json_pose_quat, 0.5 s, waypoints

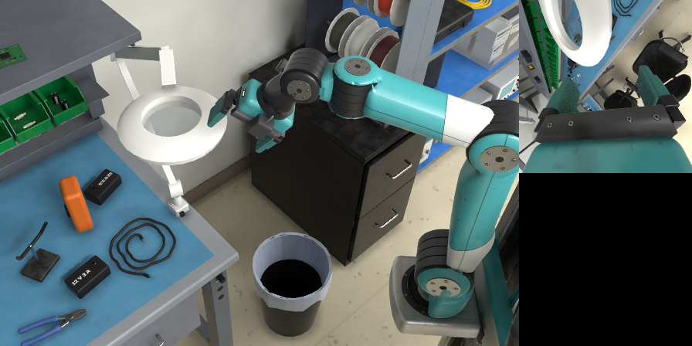R 641 -189 1544, 60 -14 -79, -80 -3 -60, 94. Camera 541 560 2274, 6 -66 -75, -100 -8 -1
{"arm": {"position": [0.641, -0.189, 1.544], "rotation": [0.172, -0.663, 0.674, -0.277], "gripper": 0.094}}

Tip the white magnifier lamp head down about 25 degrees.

{"arm": {"position": [0.652, -0.259, 1.527], "rotation": [0.272, -0.621, 0.662, -0.320]}}
